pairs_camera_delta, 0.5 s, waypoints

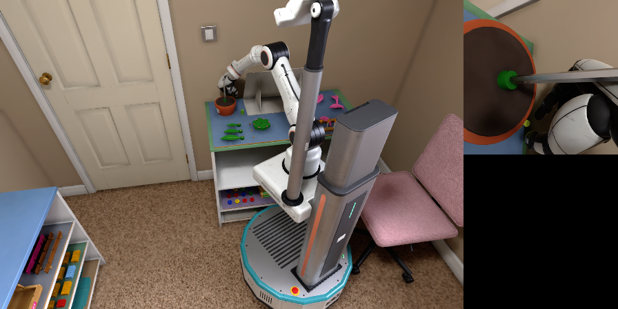R 7 -390 1845, 40 35 85, -84 -24 49, 9, tips 21 44 177, 23 88 178, 8 62 106, -14 57 94, -30 56 85. Base. Camera 1766, -4 -74 -67

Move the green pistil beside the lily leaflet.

position x=-1 y=+20 z=+18 rotation rx=+0.2 ry=-0.2 rz=+0.0 grip=+1 thumb thumb_x=+0 thumb_y=+0 thumb_z=+0 index index_x=+0 index_y=+1 index_z=+0 middle middle_x=+0 middle_y=+0 middle_z=-1 little little_x=+0 little_y=+0 little_z=+0 | base forward=+0 left=+0 turn_left=+0.0
